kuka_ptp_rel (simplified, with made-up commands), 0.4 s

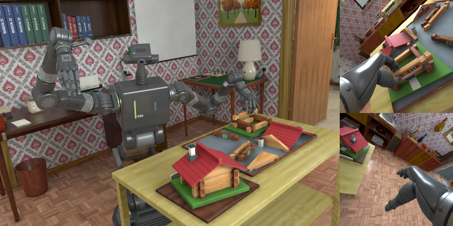R joints 139 60 -66 87 -91 115 -153, 431 -373 1208, 0 0 -100, 100 0 0, 96, tips 15 -12 123, 21 106 124, 4 106 125, -13 107 122, -28 104 102. L joints -23 48 83 121 77 -97 -3, 265 561 896, 8 -1 -100, -98 -20 -8, 13, tips 15 -33 124, 24 -61 125, 6 -60 125, -10 -42 56, -22 -41 51. Torso joints 163. Base. Camera 1613 -444 1445, -89 34 -31, 38 92 -7

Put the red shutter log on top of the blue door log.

L: PTP_REL {A1 -0.06, A2 -1.47, A3 -1.04, A4 0.40, A5 -0.79, A6 1.07, A7 -0.84}
L: GRIP(0.1)
